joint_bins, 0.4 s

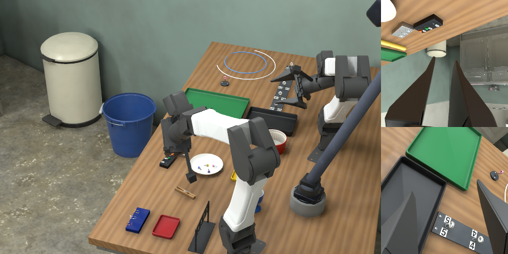R joints -56 -36 157 33 33 76, 284 -334 123, 83 27 -49, 55 -57 61, 75. L joints 24 -13 123 26 84 -17, 377 154 125, 58 -37 -73, 65 75 12, 23. Camera -466 1354 1268, 44 -68 -58, -84 -55 1

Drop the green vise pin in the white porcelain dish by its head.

128 128 128 128 128 128 255 144 201 79 126 122 129 78
